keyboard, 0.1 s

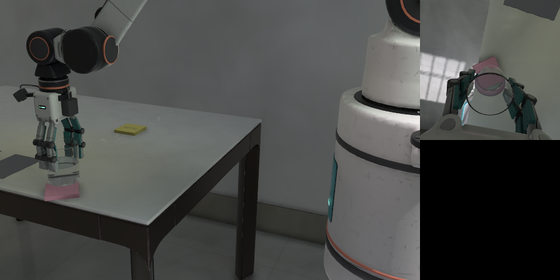R -335 408 1013, 0 100 0, 39 -1 92, 76. Camera 1146, 0 34 94, 100 -1 0

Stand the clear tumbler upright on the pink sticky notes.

> a1 f5 s1 x14
